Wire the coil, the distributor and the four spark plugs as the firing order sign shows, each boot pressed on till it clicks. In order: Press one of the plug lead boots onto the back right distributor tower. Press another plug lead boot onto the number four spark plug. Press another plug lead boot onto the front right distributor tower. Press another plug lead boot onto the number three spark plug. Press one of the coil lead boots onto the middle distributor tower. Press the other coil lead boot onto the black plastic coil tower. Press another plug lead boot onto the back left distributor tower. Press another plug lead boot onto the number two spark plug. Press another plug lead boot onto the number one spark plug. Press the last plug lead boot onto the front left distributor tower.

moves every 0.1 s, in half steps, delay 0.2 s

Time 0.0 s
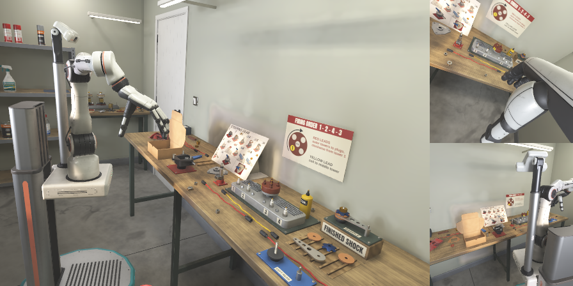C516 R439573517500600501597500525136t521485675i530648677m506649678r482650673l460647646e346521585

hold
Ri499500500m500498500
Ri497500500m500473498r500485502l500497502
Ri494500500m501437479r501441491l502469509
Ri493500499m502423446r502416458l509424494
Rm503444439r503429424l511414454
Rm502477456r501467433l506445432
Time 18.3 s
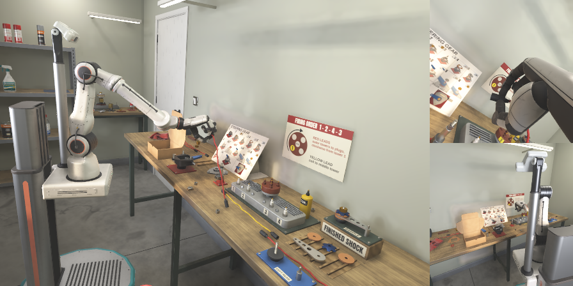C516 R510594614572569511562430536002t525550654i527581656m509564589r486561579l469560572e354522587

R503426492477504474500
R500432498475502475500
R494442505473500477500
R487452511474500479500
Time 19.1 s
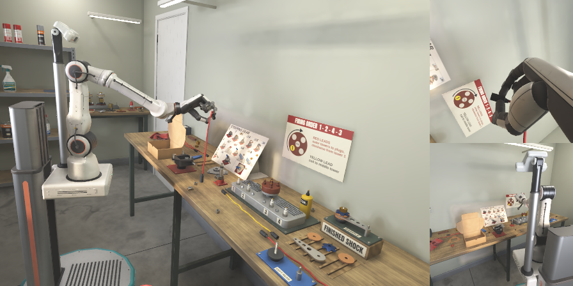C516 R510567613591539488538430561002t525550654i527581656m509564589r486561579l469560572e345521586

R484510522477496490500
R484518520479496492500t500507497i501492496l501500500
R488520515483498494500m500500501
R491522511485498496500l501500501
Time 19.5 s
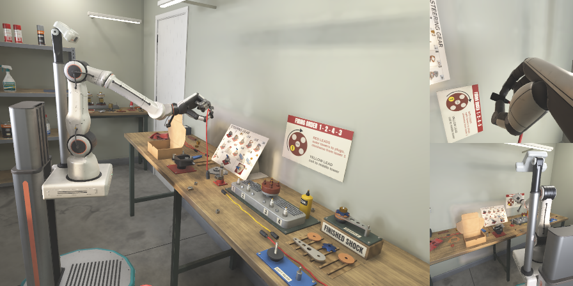C516 R507568618595528484530441575003t526549654i526582657m509564588r485561579l468560571e344521586

R495518507490498499500
R496514502494498499500
R498508500496498500500t501508497
hold
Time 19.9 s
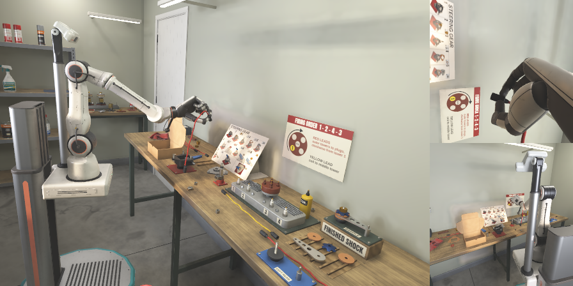C516 R505572621596524483528448581003t525549654i526582657m509564589r485562579l468560572e345521586

R498498498
Rt500508497
hold
hold
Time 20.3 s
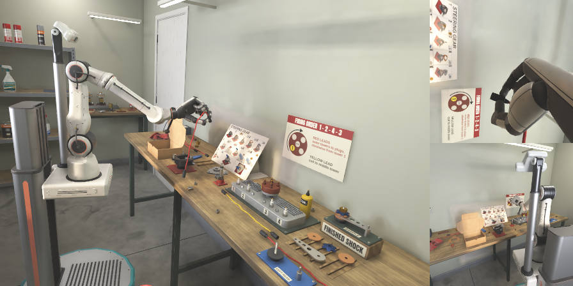C516 R505573621596524483527449582003t526549654i526582657m509564589r485562579l468560572e345521586

hold
R500500498
hold
hold
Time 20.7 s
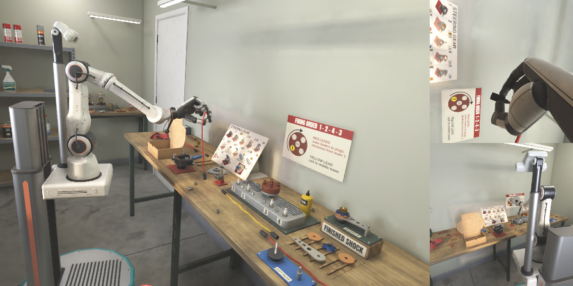C516 R505573621596524483527449582003t526549654i526582657m509564589r485562579l468560572e345521586

R498498498
hold
hold
B501499500
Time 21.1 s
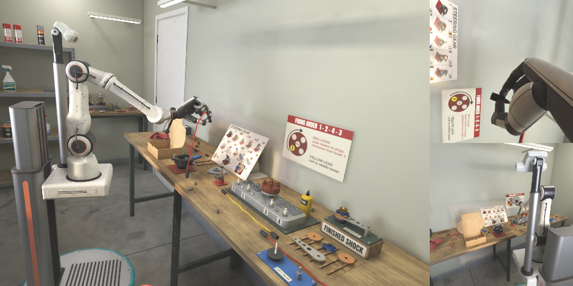C516 R505573621596524483527449582003t526549654i526582657m509564589r485562579l468560572e345521586

B504493500
B508484500
B513475500
B517466500
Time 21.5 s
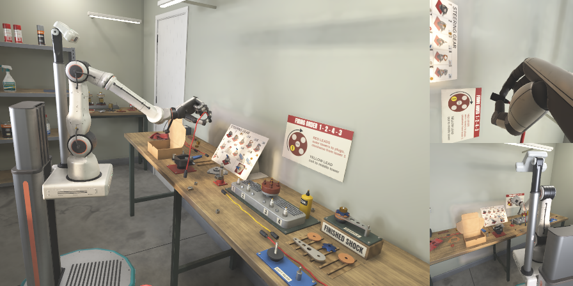C516 R506573620596524483527449582003t526549654i526582657m509564589r485562579l468560572e348521584

B521459500
B525452500
B527447500
B529444500
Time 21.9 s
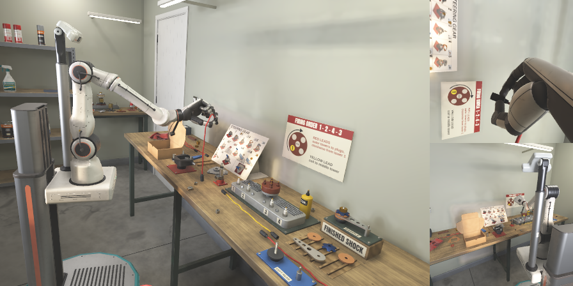C516 R518573606596524483527449582003t526549654i526582657m509564589r485562579l468560572e361521569

B530441500
B531440500
B531441500
B530443499
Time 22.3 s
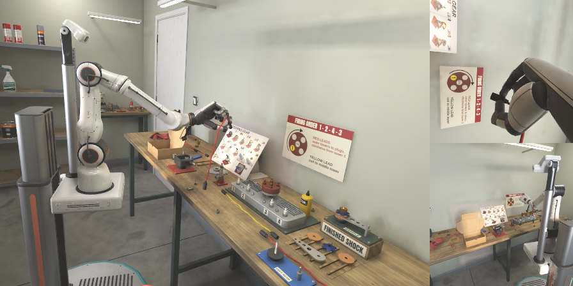C516 R537573585596524483527449582003t526549654i526582657m509564589r485562579l468560572e380521548

R498498500 B528446500
B525452500
B521458500
B518465500
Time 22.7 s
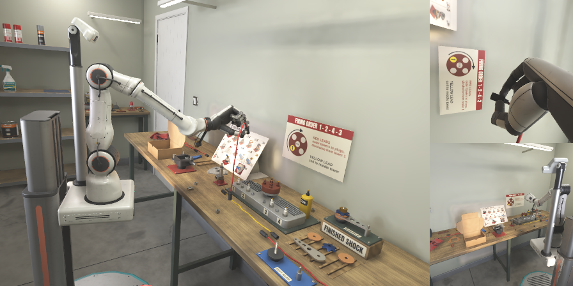C516 R556573564596524483527449581003t526549654i526582657m509564589r485562579l468560572e398521528

B514474500
B509483500
Rt499508497 B504491500
hold
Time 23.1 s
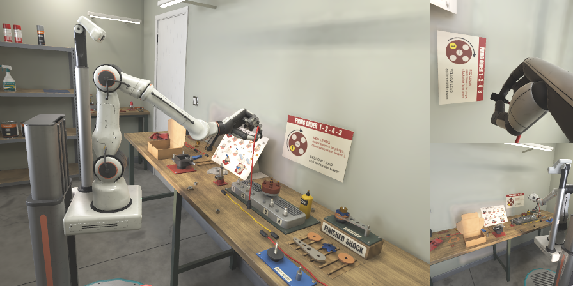C516 R566573552596524483527449582003t526549654i526582657m509564589r485562579l468560572e407521518

hold
hold
hold
hold
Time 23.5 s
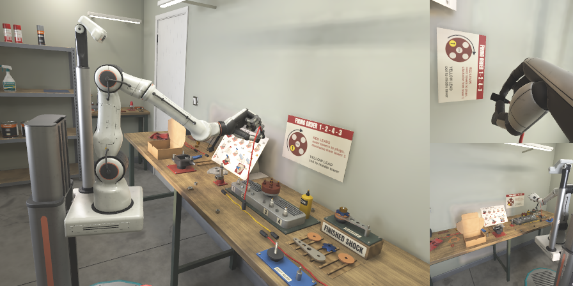C516 R566573552596524483527449582003t525549654i526582657m509564589r485562579l468560572e407521517

hold
hold
hold
hold
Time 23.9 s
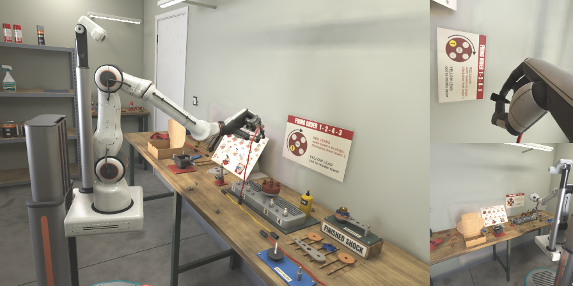C516 R567573552596524483527449582003t525549654i526582657m509564589r485562579l468560572e407521517

hold
hold
hold
hold
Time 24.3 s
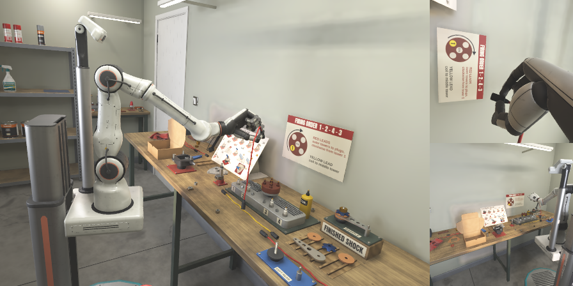C516 R567573552596524483527449582003t525549654i526582657m509564589r485562579l468560572e407521517

hold
hold
hold
hold
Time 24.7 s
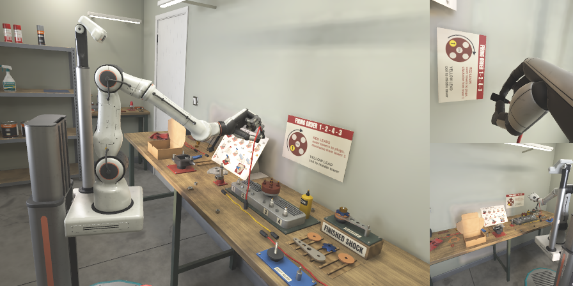C516 R567573552596524483527449582003t525549654i526582657m509564589r485562579l468560572e407521517

hold
hold
hold
hold
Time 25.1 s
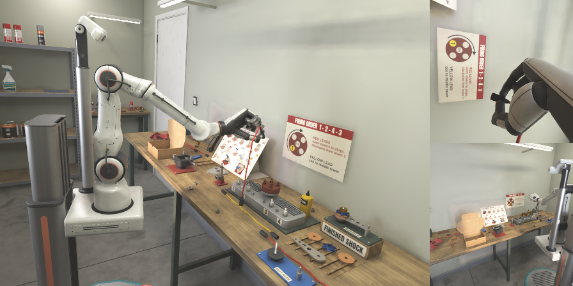C516 R567573552596524483527449582003t525549654i526582657m509564589r485562579l468560572e407521517

hold
hold
hold
hold
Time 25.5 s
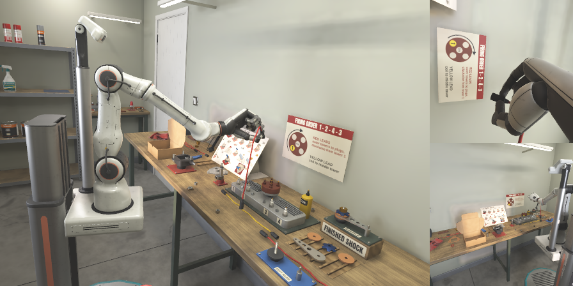C516 R567573552596524483527449582003t525549654i526582657m509564589r485562579l468560572e407521517

hold
hold
hold
hold
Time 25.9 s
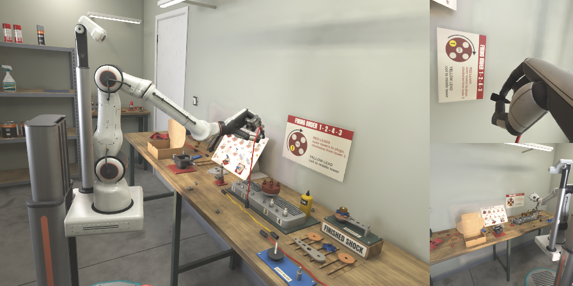C516 R567573552596524483527449582003t525549654i526582657m509564589r485562579l468560572e407521517

hold
hold
hold
hold
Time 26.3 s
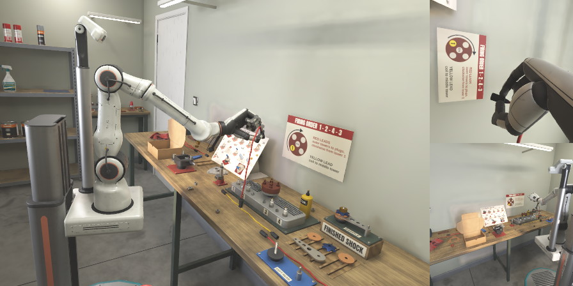C516 R567573552596524483527449582003t525549654i526582657m509564589r485562579l468560572e407521517

hold
hold
hold
hold
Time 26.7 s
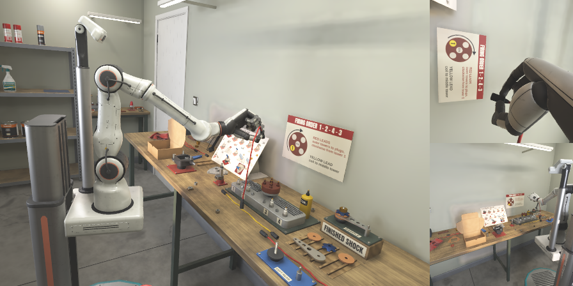C516 R567573552596524483527449582003t525549654i526582657m509564589r485562579l468560572e407521517

hold
hold
hold
hold
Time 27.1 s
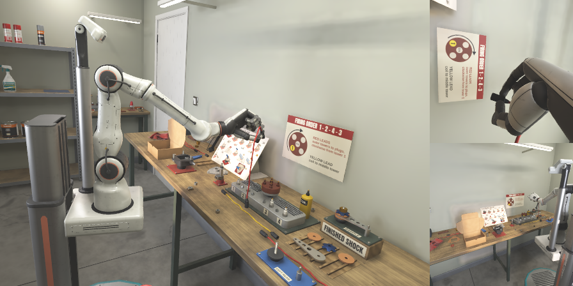C516 R567573552596524483527449582003t525549654i526582657m509564589r485562579l468560572e407521517

hold
hold
R499500494
R499504490
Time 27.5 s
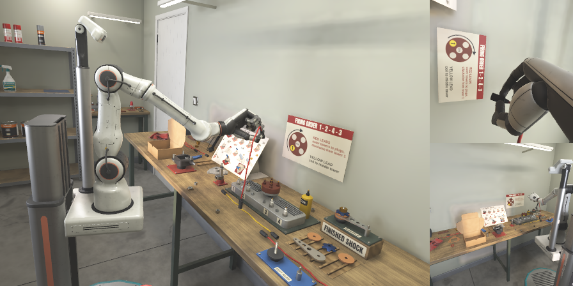C516 R567573552596524483527449582003t525549654i526582657m509564589r485562579l468560572e407521517

R500512486
R500522486
R500536486
R503548490498500500500
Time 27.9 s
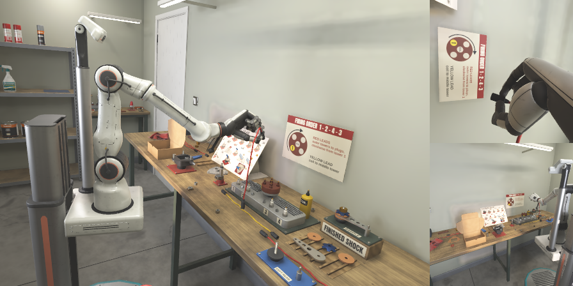C516 R567575550596524483527449582003t525549654i526582657m509564589r485562579l468560572e408521518

R506562495494500503500t500508496
R506570503493500507500t500510495i502491495
R509574513489500511500t500509496i502492496
R512574521485500514500t500510496i502491496
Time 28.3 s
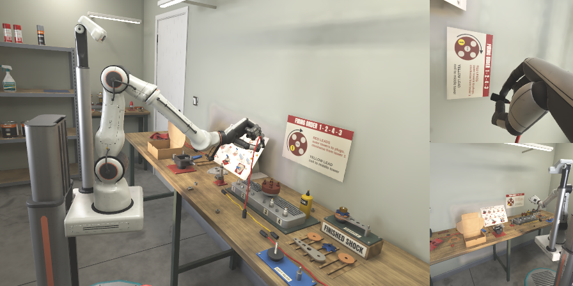C516 R568587548595525483528451583003t525549654i526582657m509564589r485562579l468560572e416522519

R519570530481500514500t500511495i502489495
R528564535480500516500t501513494i502487493
R539558542478500518500t501515493i502485492
R545552545478500520500t502517492i503484491
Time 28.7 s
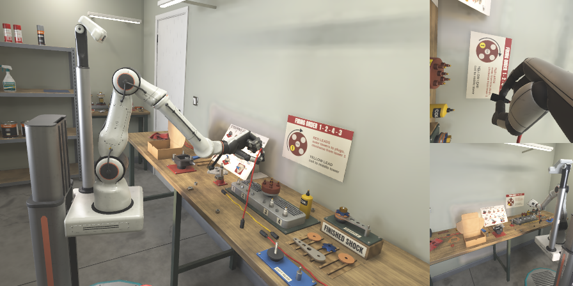C516 R572604553592532479532465588002t524549654i526582657m509564589r485562579l468560572e427524521

R553546547480500520500i504483491
R559540544482500518500
R561536540484498516500i502483491
R558532532487498511500
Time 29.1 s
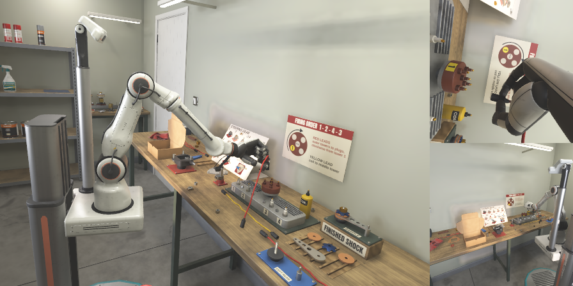C516 R583616563587541472537485592001t524550654i529581657m509564589r485562579l468560572e439528527

R551526525489498509500
R542520518493498507500
R531514509496500504500
R522510502498500502500
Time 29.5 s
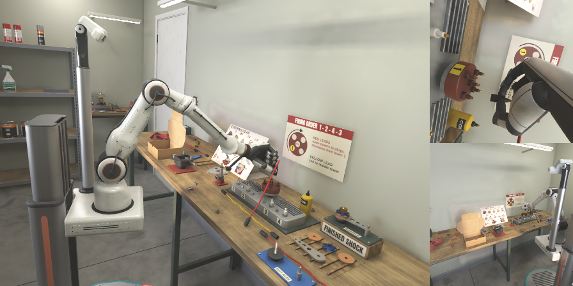C516 R595624569583546468537498593001t523550654i529581657m509564589r485562579l468560572e450534531

R514504498
R508502495t504515493i500485492
Rt503511495i499489494m500500499l500500499
Rt503507497i499493496
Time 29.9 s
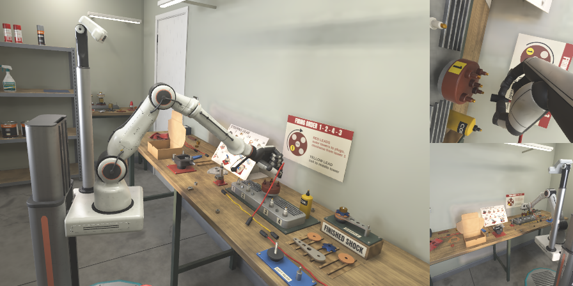C516 R600627570582547467537500593001t523550654i529581657m509564589r485562579l468560572e454536532

Rl501500500
hold
Rm500500501
hold
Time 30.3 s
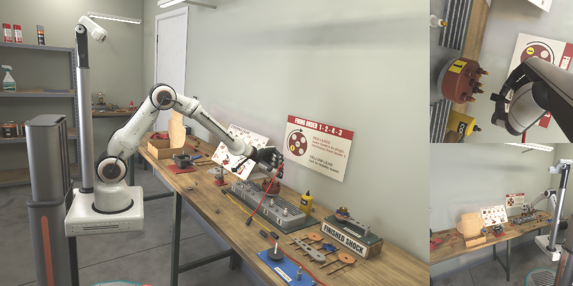C516 R600627569582547468537499593003t526549654i526582657m509564588r485562579l468560571e454536532

hold
hold
hold
hold
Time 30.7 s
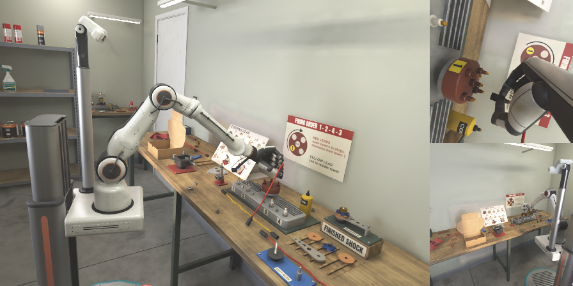C516 R600627569582547468537499593003t526549654i526582657m509564589r485562579l468560571e454536532

R490510503495500494500t500509496i501491495r500500501l501500501
R484520504493500491500t501513494i502487493
R486522502t501516493i503485492
R494514499498500498500t502519491i504482489
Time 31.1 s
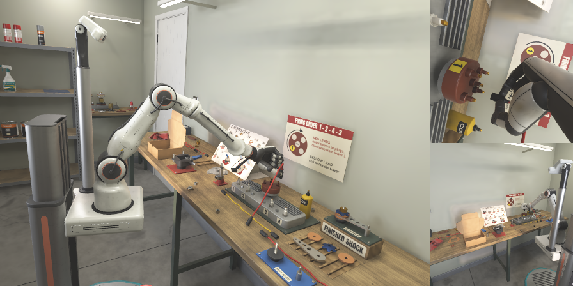C516 R599628570583545467537501593002t525549654i526582657m509564589r485562579l469560572e454537533

R498510498t502521489i504479487
R498510498t502517492i502482490m500500499r500500498l500500499
R498514498t502514494i499485492
R498516498
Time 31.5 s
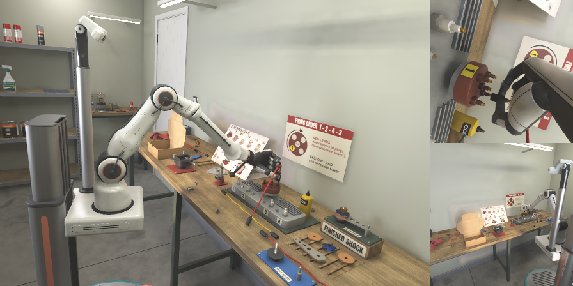C516 R598631570584542466537501593001t525550653i529581656m509564589r485562580l469560572e455537534

R498514498t502513495i503486493
R498516496t502513494m500500501r500500501
R497522494t503516492i503483490l501500501
R497526490t503519491i503480488
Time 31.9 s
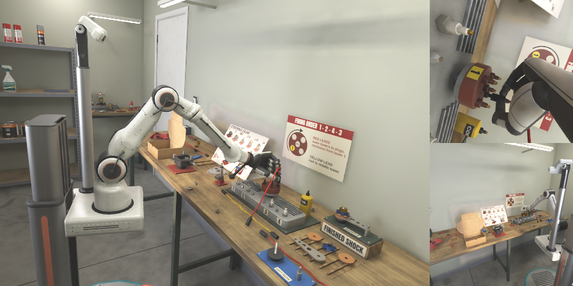C516 R598634570584542466537501593002t525550654i526582657m509564588r486561578l468560571e457539534

R497530490t504522489i505477486
R497528490t505525487i505475484
R495528490t505527485i502472481
Rt506528485i505471481
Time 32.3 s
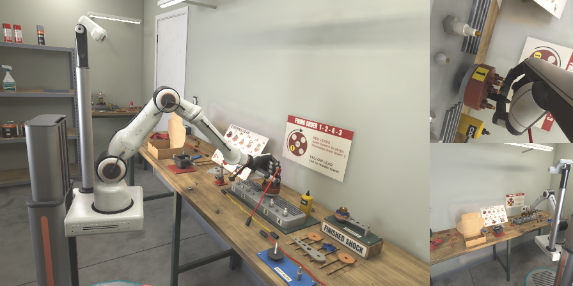C516 R598636570584542466537500593001t523551653i528582656m509564589r486561579l468560572e458539534

hold
Ri506471481
hold
R497514492
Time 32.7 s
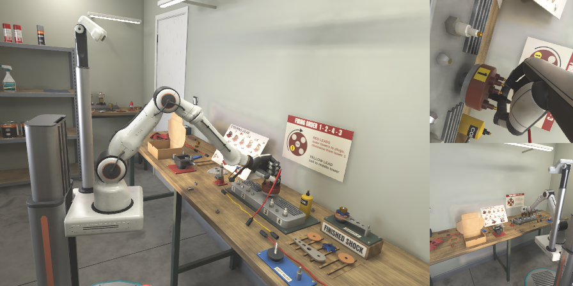C516 R598637570584542466537500593000t522551653i526582656m509564589r486561579l468560572e458540534

R497504494
R500498496
R500492498
hold
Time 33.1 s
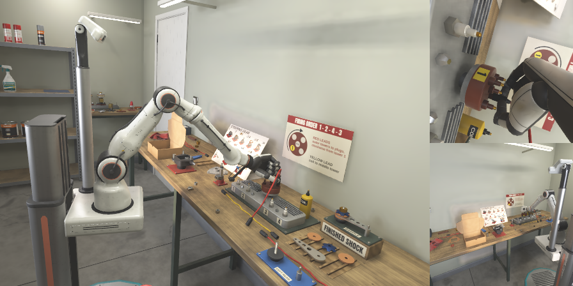C516 R598637570584543466537501593001t522551653i526581656m509564589r486561579l468560572e457539534

hold
Rt504522489i504478487
Rt501508497i501492496
Rt500499500i499500500
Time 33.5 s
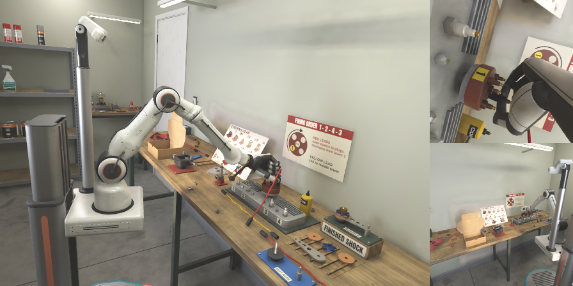C516 R598636570584543466537501593001t523551653i526581656m509564589r486561579l468560572e457539534

Rt500499500i499501500
Rt500498500i500501500
Rt500498499i500501499
Rt500494500i500506499m500499503r500499502l500499502
